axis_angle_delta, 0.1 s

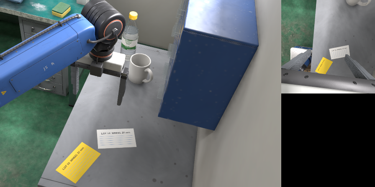R 681 -399 158, 0 0 -100, 0 -100 0, 128. Camera 26 -558 902, 69 3 -73, 20 -97 14

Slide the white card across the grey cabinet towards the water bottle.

stay
